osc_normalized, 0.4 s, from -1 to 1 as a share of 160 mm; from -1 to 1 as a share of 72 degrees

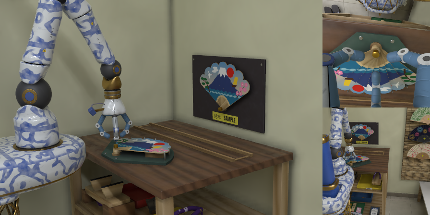R 336 -26 72, 1 0 -100, 42 91 0, 44, tips 0 -32 135, 25 15 134, -25 14 134. Base. Camera -391 -1358 473, 56 80 -19, 82 -58 -3

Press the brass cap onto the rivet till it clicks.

[-0.035, -0.008, 0.547, -0.001, -0.094, -0.016, 0.13, 0.000, -0.020, 0.020, 0.013, 0.007, 0.019, -0.014, 0.007, 0.019, 0.000, 0.000, 0.000]
